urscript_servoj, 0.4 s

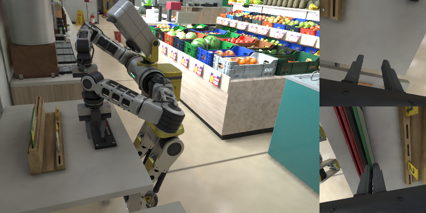R joints 126 14 -100 102 -56 84 -8, 343 6 220, 0 0 -100, 100 1 0, 4. L joints 93 79 -73 118 -80 108 -50, 345 352 173, 0 0 -100, -100 -1 0, 38. Torso joints 387. Base. Camera 434 1221 677, -33 -85 -41, -94 34 5
servoj([2.1920, 0.2499, -1.7367, 1.7818, -0.9848, 1.4623, -0.1312]) # right
rq_move(246) # right
servoj([1.6318, 1.3872, -1.2768, 2.0523, -1.3917, 1.8782, -0.8688]) # left
rq_move(167) # left
set_torso([0.387])
set_base([0.000, 0.000, 0.0000])

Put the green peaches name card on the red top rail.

servoj([2.2170, 0.1727, -1.6912, 1.8968, -0.9589, 1.3875, 0.0468]) # right
rq_move(254) # right
set_base([0.000, 0.000, 0.0002])
